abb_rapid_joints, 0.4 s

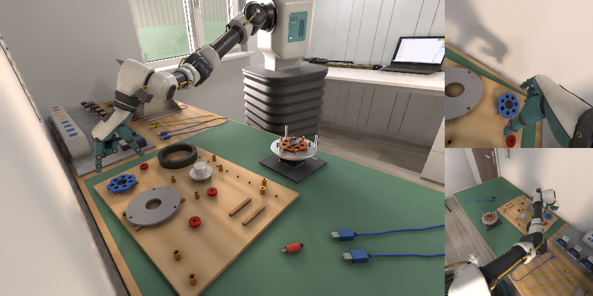R joints 28 58 58 23 -71 50, 398 -770 93, 1 1 -100, 28 -96 -1, 67, tips 15 -9 124, 15 102 125, 6 44 74, -10 40 66, -21 39 60. Torso joints 353. Base. Camera 983 -661 387, -84 25 -48, 34 94 -9
MoveAbsJ [27.7,58.2,57.5,23.2,-71.0,49.7], vmax, fine, tool0;
g_MoveTo 66.8;
Set_thumb [15.2,-8.8,124.0];
Set_index [15.2,102.4,124.8];
Set_middle [6.5,43.8,73.9];
Set_ring [-9.5,40.3,65.7];
Set_little [-21.4,38.7,59.9];
Set_torso [352.7];
Set_base [0.0,0.0,0.0];

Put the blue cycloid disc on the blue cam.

MoveAbsJ [35.1,56.0,48.0,18.7,-67.8,44.8], vmax, fine, tool0;
Set_thumb [15.0,-8.9,124.5];
Set_index [15.2,102.3,125.2];
Set_middle [6.5,43.5,73.2];
Set_ring [-9.5,40.3,65.8];
Set_little [-21.2,38.7,59.9];
Set_base [-0.1,0.0,0.0];
